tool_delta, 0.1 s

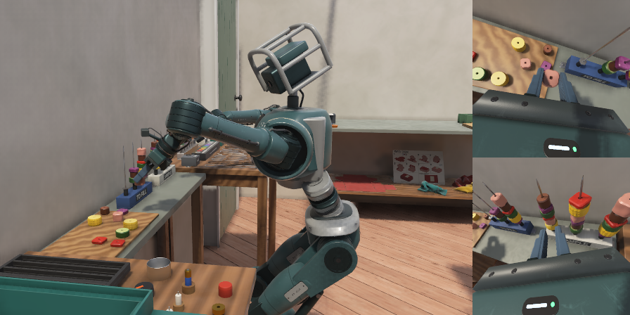R -255 314 1769, -84 50 -21, -24 1 97, 16. L -319 349 1339, -68 73 6, 8 0 100, 30. Base. Camera 1264, 0 21 98, 100 0 0

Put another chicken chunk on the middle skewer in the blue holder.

R500500500 L531549480498500502498 B500500500
